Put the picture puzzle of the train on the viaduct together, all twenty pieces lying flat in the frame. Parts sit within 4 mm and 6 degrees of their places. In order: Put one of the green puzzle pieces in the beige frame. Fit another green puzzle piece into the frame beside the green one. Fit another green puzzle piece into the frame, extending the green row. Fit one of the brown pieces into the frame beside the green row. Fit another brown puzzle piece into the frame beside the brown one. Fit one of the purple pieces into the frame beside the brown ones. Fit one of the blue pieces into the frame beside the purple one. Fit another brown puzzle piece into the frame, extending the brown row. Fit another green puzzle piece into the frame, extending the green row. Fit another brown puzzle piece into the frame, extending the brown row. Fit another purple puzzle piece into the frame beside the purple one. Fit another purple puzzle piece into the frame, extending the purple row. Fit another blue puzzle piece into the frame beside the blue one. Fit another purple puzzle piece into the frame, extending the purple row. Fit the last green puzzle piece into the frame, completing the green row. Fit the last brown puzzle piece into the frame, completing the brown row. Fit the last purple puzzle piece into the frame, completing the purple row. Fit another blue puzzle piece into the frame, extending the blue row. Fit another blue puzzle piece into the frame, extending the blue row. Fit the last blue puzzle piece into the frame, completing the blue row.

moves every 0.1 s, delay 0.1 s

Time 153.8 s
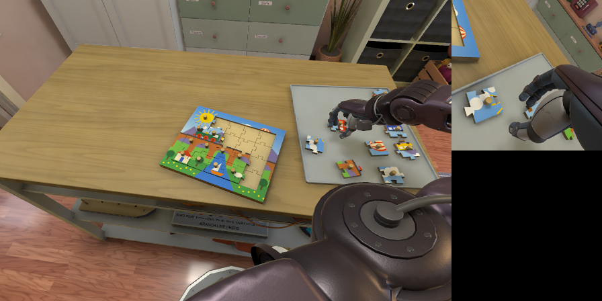C555 R581612343499600500481500598030t513518605i519561606m506561605r492534555l482533550e605538263 E466555

R554499495500521499500e501499485
R555500494500521499500
R554500495500521499500
R553501495500521499500
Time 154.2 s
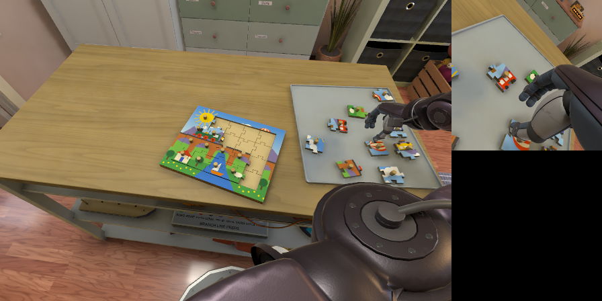C555 R604612341499600500510500599030t513518605i519561606m506561605r492534555l482533550e606537257 E466555

R550503495500520499500
R546506496500518499500
R537509497500515499500
R527511498500512499500
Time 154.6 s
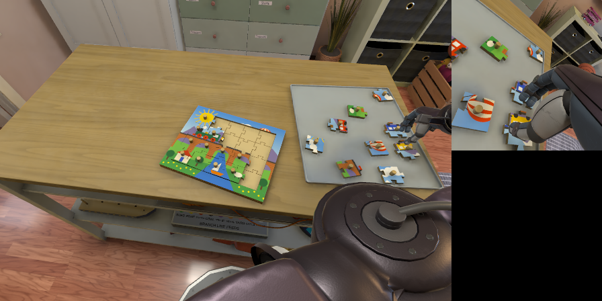C555 R622613339499600500534500594030t513518605i519561606m506561605r492534555l482533550e606538258 E466555

R515511499500508499500
R506509500500505500500
R500505500500503500500
hold
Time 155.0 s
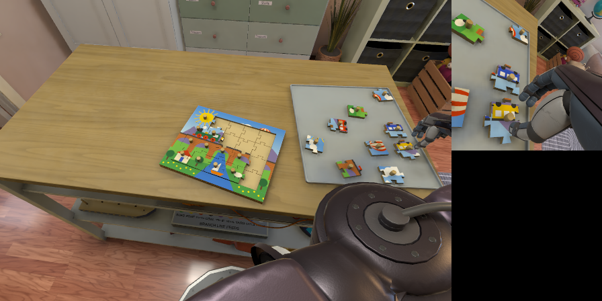C555 R630618338499600500546500589030t513518605i519561606m506561605r492534555l482533550e606541260 E466555

hold
hold
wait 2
R497499501
hold
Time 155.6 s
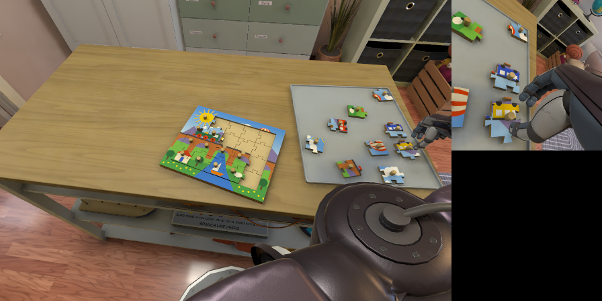C555 R630618338500600500547500588030t513518605i519561606m506561605r492534555l482533550e606541260 E466555

hold
hold
R499505500t500505500i501493500m500496501
R499510501
R499514501t500505500i500493499m500495500
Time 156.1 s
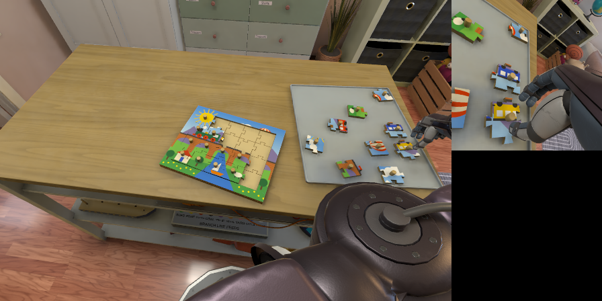C555 R630619338500600500547500588028t513519605i520560606m506560605r492534555l482533550e606541260 E466555

R498515501t500505500i500493500m500494500
R498513500t500504500i500494500m500494500
R498508500t500505500i500495500m500494500
R499504500t500505500i500496500m500494500
